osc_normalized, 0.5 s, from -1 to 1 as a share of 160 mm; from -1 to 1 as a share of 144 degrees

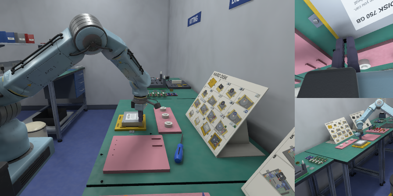R 289 -488 873, 0 0 -100, 95 -30 0, 5. Base. Camera -508 -496 1219, 96 -3 -29, -3 -100 0

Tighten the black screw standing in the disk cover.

[0.008, 0.008, -0.007, -0.002, 0.001, -0.402, 1.00, 0.000, 0.000, 0.000]
